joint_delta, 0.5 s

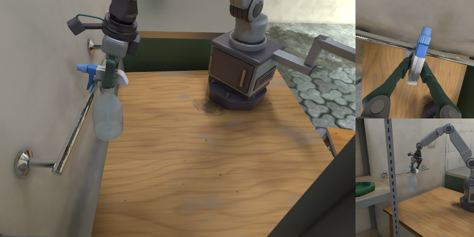R joints 2 30 95 -20 42 56, 487 -71 1024, 23 -24 -94, -71 -70 0, 19. Camera 691 369 1353, -49 -50 -71, -72 69 1

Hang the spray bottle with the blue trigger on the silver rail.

R500500500500500500557
